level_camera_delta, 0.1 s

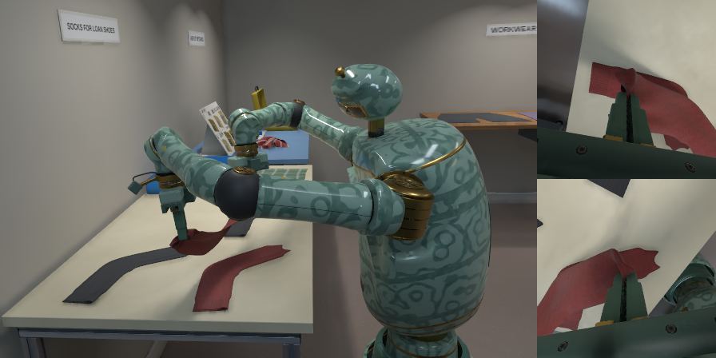R -64 403 1255, 6 99 -9, 84 -1 54, 3. L -217 404 985, 10 99 -1, -3 1 100, 3. Base. Camera 566, -1 27 96, 100 4 0

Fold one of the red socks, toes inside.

R500500501500500500499 L500500500500500500498 B498512500
